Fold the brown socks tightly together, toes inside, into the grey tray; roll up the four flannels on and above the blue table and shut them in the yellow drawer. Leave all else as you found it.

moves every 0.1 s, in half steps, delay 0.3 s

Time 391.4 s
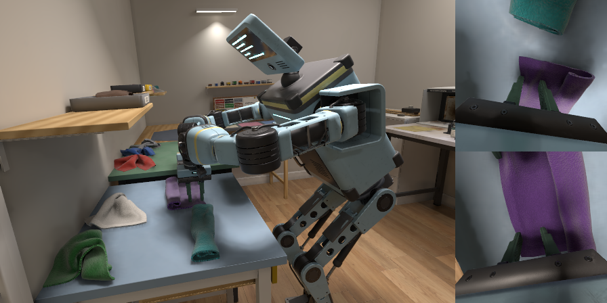C515 R458601501504598478402500480038e479548587 L466602466498599510402500480028e515541400

L500506500
R500506500500500500504
hold
hold
L500504498
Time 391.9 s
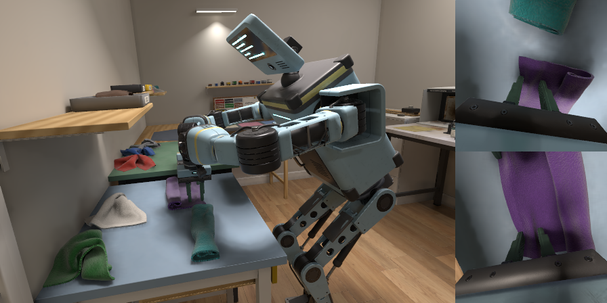C515 R458601501504598478402500480032e479548587 L466602465498599510402500480032e515541400

R500504500
L500506500
hold
hold
R500506500
L500504500
hold
hold
hold
L500506500
R500504500
hold
hold
R500506500 L500504500
hold
hold
hold
R500504500 L500506500
hold
hold
R500506500
L500504500
hold
hold
L500506500
hold
R500504500
hold
L500504500
R500506500
hold
L500506500
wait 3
R500504500
L500504500
hold
R500506500
R500506500500500500490 L500506500500500498490
R500504500500500498490 L500506500500500498490
hold
R500506500500500500503 L500504498500500500503
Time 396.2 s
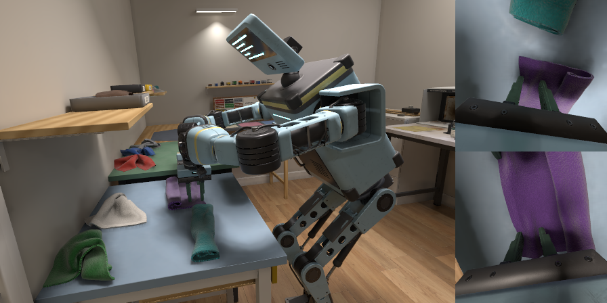C515 R458601501504598478402499480031e479549587 L466602465498599510402500480032e515541400

R500506500500500500495 L500504498500500500495
R500504502500500500490 L500506500500500500490
L500506500500500500497
R500506500500500500504 L500506500500500500503
hold
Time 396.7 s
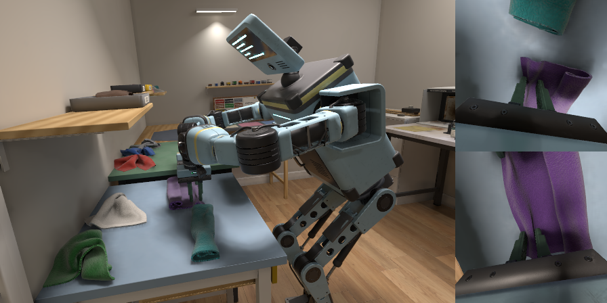C515 R458601501505597478402500480015e479549586 L466602465498599510402500480016e515541400

hold
R500504500500500500491 L500504500500500498491
R500504500500500500491 L500504500500500498491
R500506502
hold
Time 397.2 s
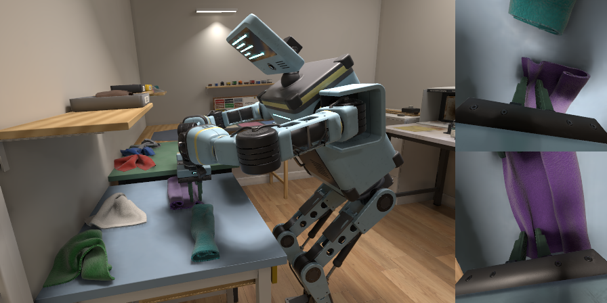C515 R458601501504597478402500480018e479549587 L466602465498599510402500480017e515541400

R500506500500500500495 L500506500500500500497
hold
R500504502 L502506498
hold
R500506500
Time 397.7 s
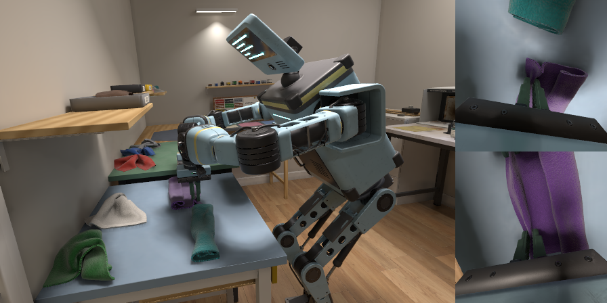C515 R458601500504597478402499480009e479549587 L465602466498599510402500480007e515541400

hold
hold
hold
R500504502
hold
R500506500
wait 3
R500504502
hold
hold
R500506500
R500506500502500498500
hold
hold
R500504502500500500500
hold
R500506500
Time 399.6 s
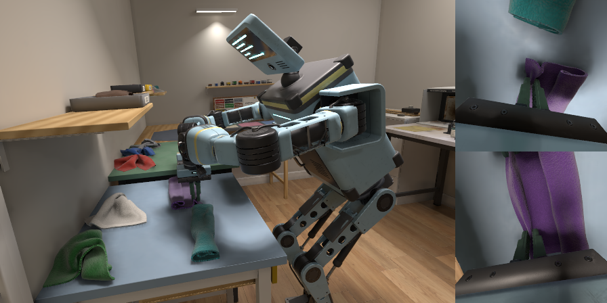C515 R458601500504597478402500480009e479549586 L466601466498599510402500480007e515541400

hold
hold
hold
hold
R500504502
hold
R500506500
hold
hold
hold
R500504502
hold
R500506500
hold
hold
hold
R500504502
hold
hold
R500506500
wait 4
R500504502
hold
R500506500
hold
hold
hold
R500504502
hold
R500506500
hold
hold
R500492502 L502492498
R502476502 L504476499
R504458503 L504458499
R507444504 L508444500
R511438504 L514438501
R514438503 L516438501
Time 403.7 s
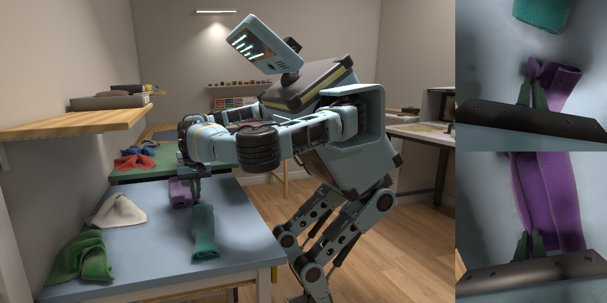C515 R459596501504598478402500480009e479546587 L466597465498599510402500480007e515539399

R518440504 L518442504e503466495
R522442504 L522442504e503466495
R525444505 L525444505e503468496
R527446506 L527446506
R529444506 L529444506
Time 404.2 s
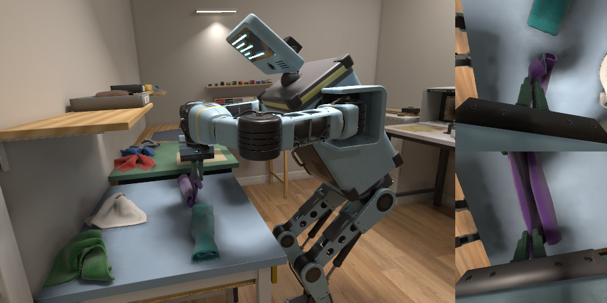C515 R462581502504598478402500480009e478540588 L470581466498599510402500480007e516532398

R533446507 L531446506
R533448507 L535448509
R535452507 L537452510
R539454508 L537454508
R544456507 L541456508
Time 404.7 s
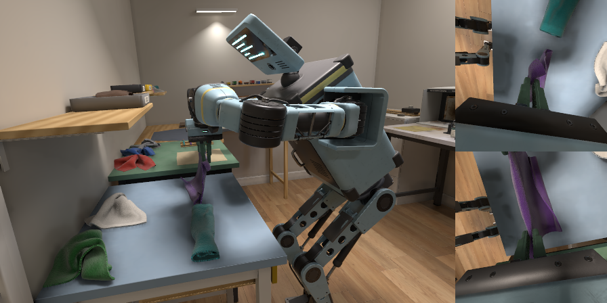C515 R471566503504598478402500480009e478533590 L478566468498599510402500480007e517524396

R547464508e504476511 L549464510e511472498
R553472511e504478511 L553472511
R557482512e503486507 L557482512
R559490512e503490507 L561490512
R561496512e503492507 L561494512
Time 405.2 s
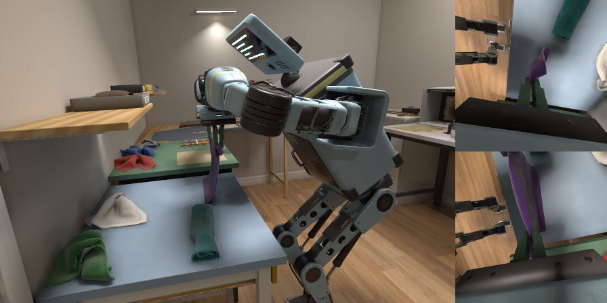C515 R484554506504598478402500480009e479525592 L491554471498599510402500480007e519516395

R561496512e502490509 L560496514
R563500513 L562500515
R561504511 L561504512
R559512510 L559512512
R555520511 L555520511
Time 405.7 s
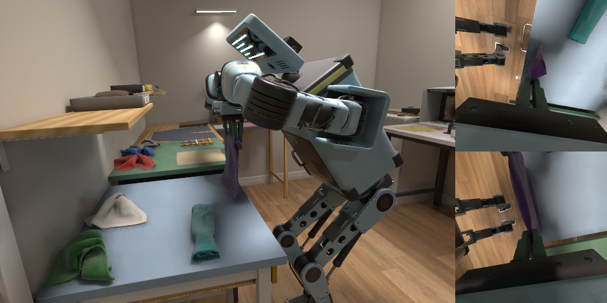C515 R499552509504598479402500480009e480523593 L506553474498599510402500479007e521514394

R543522509 L543522509
R529518506 L529518506
R514510503 L514510503
R504502501
hold
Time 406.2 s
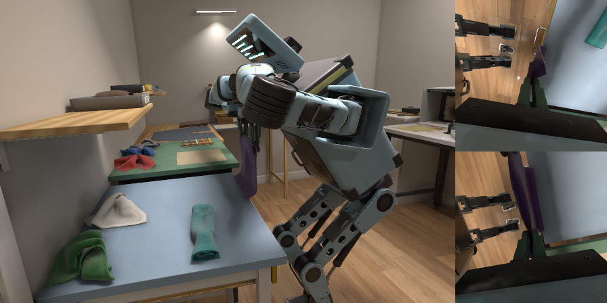C515 R513556512504598479402500480009e479523592 L520557477498599510402500480007e520513395

R500500500498500500500 L500500500
hold
hold
hold
R510500502500500498500 L510500502500500498500
R520502504501500496500 L520502504501500496500
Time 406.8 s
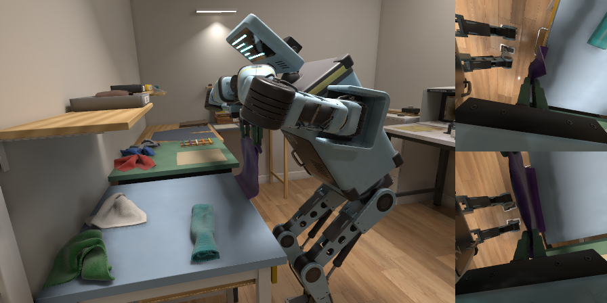C515 R514557512505597478402500480009e479523592 L521557477498599510402500480007e520513395

R524508503501500494500 L523508507501500494500
R522516502502500492500 L521518506504500493500
R502524500501500496500 L504524501501500496500e499512496
R480526496500500502500 L483526494500500502500e503510496
R467520493e503512507 L467520493499500504500
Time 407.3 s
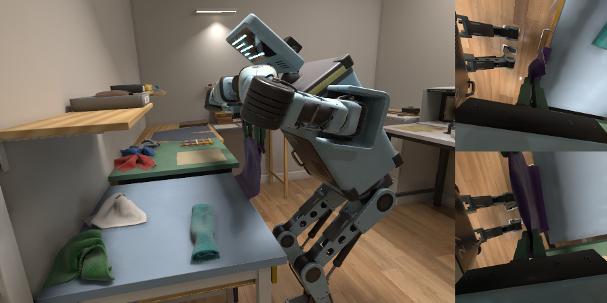C515 R518558513508597479402504480009e479524591 L525559478502599511402504480007e519515395

R461512492499500504500e504504511 L459512492499500504500
R456508493499500504500 L457508491499500504500
R456510493499500504500 L457510491499500504500
R457510491499500506500 L457510491499500506500
R459512492498500508500 L457512491498500508500
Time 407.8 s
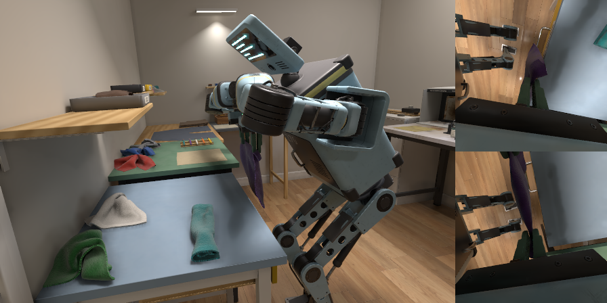C515 R512563512507597478402503480009e479527593 L520564477501599511402503480007e520517394

R459514492498500508500 L459514490498500510500
R459514492498502510500 L459514490498500510500
R459512492498502510500 L459514492498500510500
R459514492498500510500 L456514493498500510500
R457516491498500510500 L457514491498500510500
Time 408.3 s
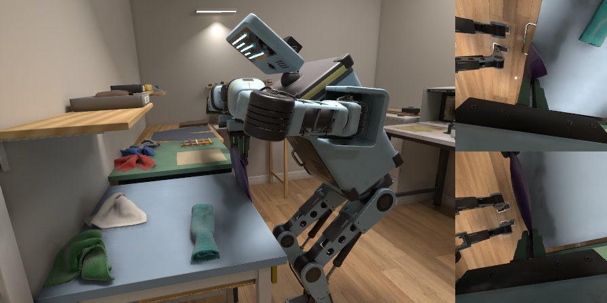C515 R501567510502597477402497479009e480530595 L508567474495599510402497480007e520520393

R459514492498500508500 L459514492498500508500
R459514492498500508500 L459516492498500510500
R459516492498500510500 L459516492498500510500
R458516494498500512500 L461516492498500510500
R458516494498500512500 L459516492498500512500e500502498
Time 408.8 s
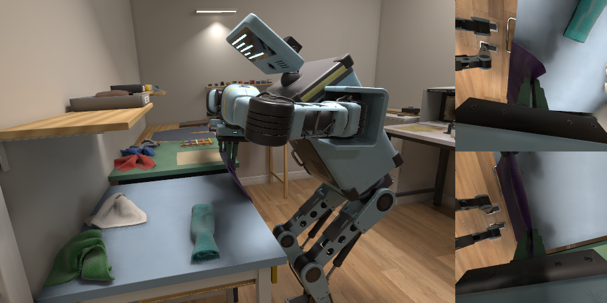C515 R489571507494597476403488480009e480533595 L497571472487599508403489480007e520523392

R459516492497500514500e500502500 L459516492497500514500
R459516492497500514500 L457516491497500516500
R459516492497500516500 L459516492497500516500
R459518492497500516500 L459518492497498516500
R459518492497500514500 L459518492497500516500
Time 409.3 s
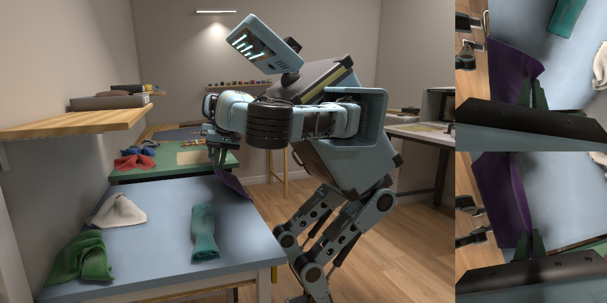C515 R478575505483595474405478480009e480535596 L485575469477597506404478481007e520525392

R459518492497500514500 L459518492497500516500
R461518492497500516500 L461518492497500514500
R461520492497500516500 L461518492497500516500
R459520492497500516500 L459518490496500518500
R459520492496500518500 L459520492496500518500
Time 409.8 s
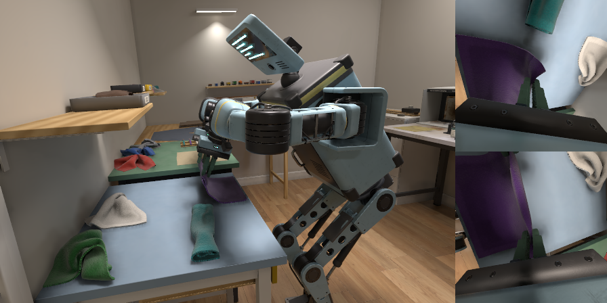C515 R466580502471591471408465481008e480538595 L474580467463593503409464481007e519528393

R461520492496500520500 L461520492496500520500e497510504
R461520492496500520500 L461520492496500520500e500512500
R461520492496500520500 L461520492496500520500e500518500
R463520492496500520500 L463522492496500520500e500520500
R470518496497500516500 L471518492496500518500e500516502
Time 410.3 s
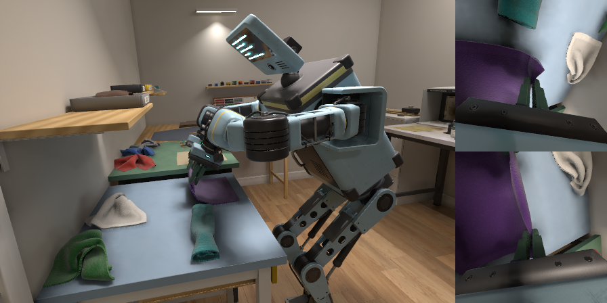C515 R454586500455583468416448482007e481543595 L462586465447585500416448483007e519533393

R478510498498500512500 L478512496498500512500e500510500
R490504498 L490506498499500506500
R498502500500500502500
hold
hold
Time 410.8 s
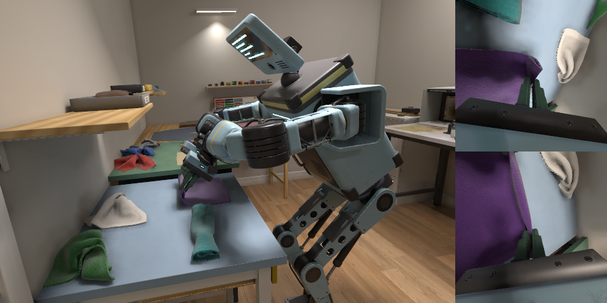C515 R446591498444575466424437484007e481547595 L454591463436577497424436485007e518537394

R498500500498502502500 L496500499500498502500
R494502499497502504500 L492502498499498504500
R490504498499500504500 L490504498499500504500
R488504498499500506500 L490504498499500506500
R490504498499500506500 L489504496499500506500
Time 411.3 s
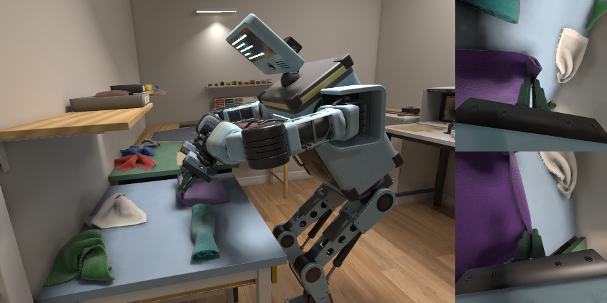C515 R446591498443575465425436485007e481547595 L453591463435576497425435485007e518537394

R490504498499500506500 L490504498499500506500
R488502498499500506500 L488504498501500506500
R488502498499500506500 L489504496501500506500
R490502498499500506500 L491502496
R494502499 L494500499499498504500
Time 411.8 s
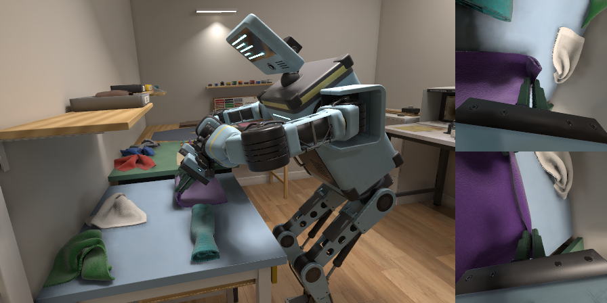C515 R443592497439571464429431486007e482549594 L450592462431572496429431485007e518539394

L496500499
hold
R500500500
hold
hold
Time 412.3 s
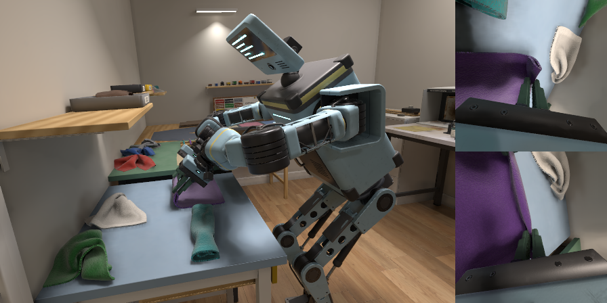C515 R441592497437569464431429486007e482550594 L448593462429570496431429485007e518540394

R502502500 L504502501
R506506501 L506504501498500500500
R509510504 L510508502498502500500
R511510504e501500504 L514510503
R514510503 L516510503
R516508503 L516508503
R518510504 L516508503
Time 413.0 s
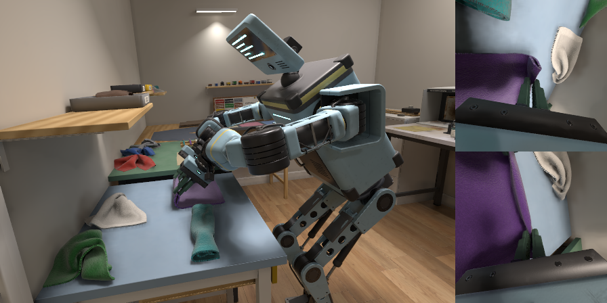C515 R442594497437569464431429486007e482550595 L450593462429570496431429486007e518540394

R516508503 L516508503
R516508503 L516508503500500498500
R516508503500500498500 L516510501e500496500
R512508502 L514510503500500498500e500496498
R508506502500500498500 L508506502500500498500
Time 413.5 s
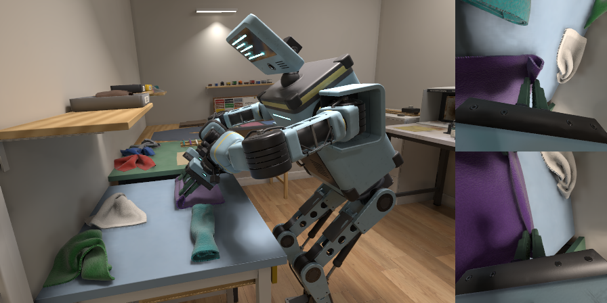C515 R447596498437569464431429486007e483552596 L454596463429570496431429486007e519542394

R504504501 L504504501
hold
hold
R506502501500500498500 L506500501500500498500
R512502502501500496500 L510502502501500496500
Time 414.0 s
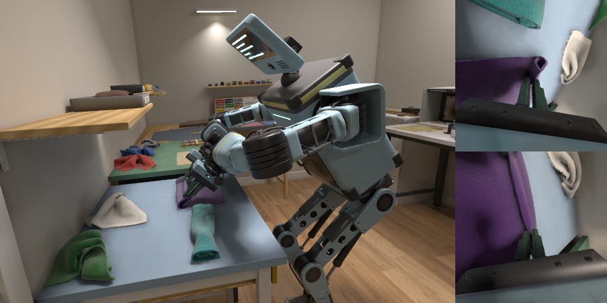C515 R449598499438570464430430486007e483553596 L457598463430571496430430485007e519542394

R516502503502500492500 L512502502501500494500
R513502505504500493500 L514504503502500492500
R507502504503500495500 L508502502501500494500
hold
L500500500
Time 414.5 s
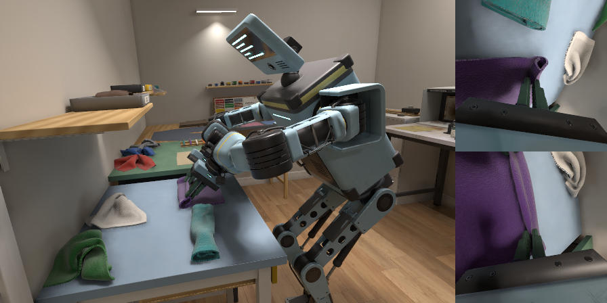C515 R452598500441573465427434485007e483552596 L460598464433574497427434485007e519542394

hold
R500500500500500500497 L500500500500500500497
L500500500500500498500
R500500500498500498504 L500500500501500496504
R500500500499500496500
R502500500501500494505 L502498500499500496505
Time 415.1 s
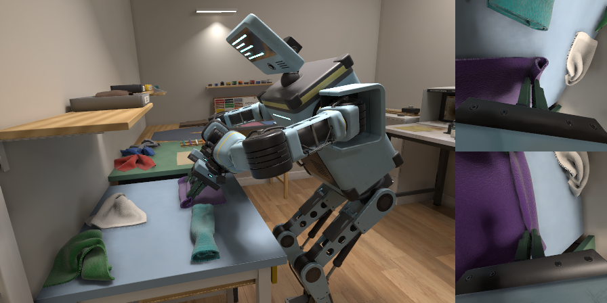C515 R453598500442574465426435484005e483552596 L460598464434575497426435485005e519542394

R502498498501500494500 L502498498499500494500
R502498498501500494504 L502500500502500492504
R502500500503500484500 L504502501503498484500
R506502501505500475504 L506502501505500475504
R506502501506500469500 L506502501506500469500
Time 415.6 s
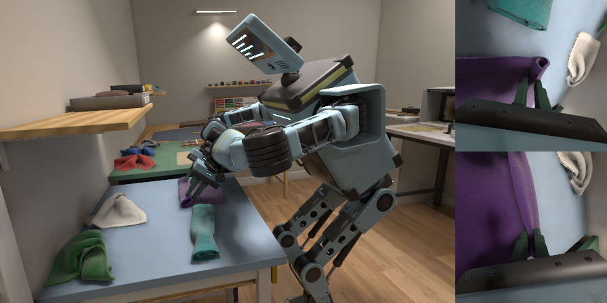C515 R453598500445576465423438484018e483551596 L460598464438578497423438485018e519541394

R508504502507498467504e492478490 L508504502507500467504
R508502502506498469500 L507502504506500469500
R508500502506500471500 L508500502506500471503
R508496502506500473500 L508494502508500473500
R508488502505500475503 L508488502507500475500
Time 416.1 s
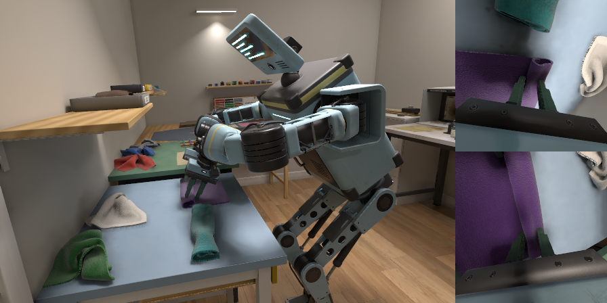C515 R455599500469590470409463481026e481547594 L462599465462592502409463481026e518538395

R508478502504500478500 L508480502504500478500
R508474502503500484500 L508476502503500484500
R516478503502500488500 L516478503502500488500e498484502
R522484504502500490500 L524484505502500490500e500488498
R527490506502500490500 L527490506502500490500e500494500
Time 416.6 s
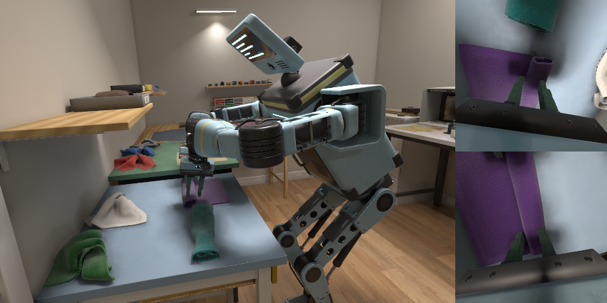C515 R457595500488596474404483480029e480544591 L464596465482598507403483480029e517536397

R529494506502500492500 L529494506502500492500e503496496
R531496506501500494500 L531496506501500494500
R531498506501500494500 L529498506501500494500
R531500506501500494500 L529500506501500494500
R529502506501500494500 L529502506501500494500
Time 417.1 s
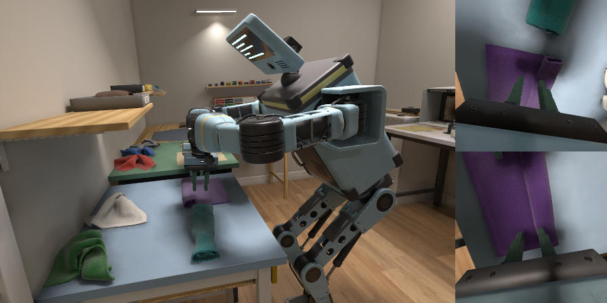C515 R463592502497597476402491480029e479543591 L471592466490599509402492480029e517534396

R529502506501500494500 L531502506
R531502506 L531502506501500496500
R529502506501500496500 L529502506501500494500
R527504506501500496500 L529504506
R524504505501500496500 L524504505501500496500
